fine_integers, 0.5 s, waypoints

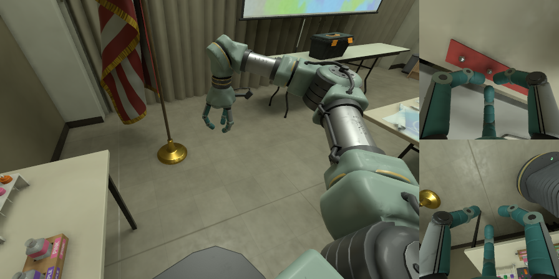R 532 -351 284, 0 -1 -100, -54 84 0, 35, tips 0 -26 146, 22 13 146, -22 13 146. L -83 779 34, -1 0 -100, 74 -67 0, 16, tips 0 16 133, 14 -8 133, -14 -8 133. Base. Camera 96 -43 661, 66 -40 -64, -52 -86 0
53236,-35104,28393,8792,-30144,76,3543,0,-2615,14606,2229,1287,14627,-2187,1261,14604,-8258,77898,3404,28723,12724,-124,1586,0,1580,13262,1374,-796,13276,-1393,-809,13255,0,0,0

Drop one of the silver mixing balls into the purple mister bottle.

53226,-35105,28397,8795,-30149,45,3545,0,-2625,14605,2301,1330,14626,-2258,1304,14602,-7938,77902,912,28722,12730,-119,2219,0,1880,13262,1674,-996,13276,-1693,-909,13255,4,-19,-2
